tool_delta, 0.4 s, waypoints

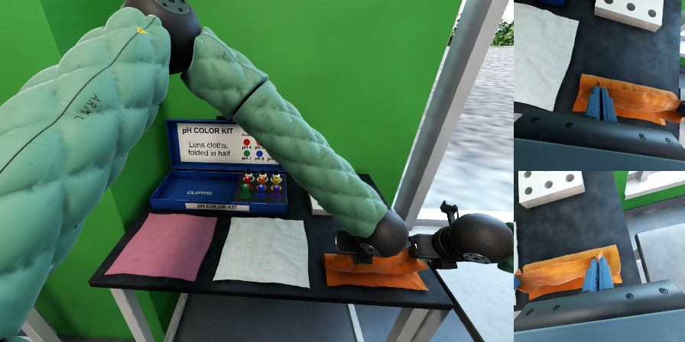R 408 495 433, 3 83 56, 100 1 -7, 3. L 236 493 443, 4 83 55, 100 0 -8, 2. Base. Camera 1387, 0 50 87, 100 1 0

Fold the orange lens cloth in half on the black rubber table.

R544500510499497500501 L544499509500497500501 B500500500
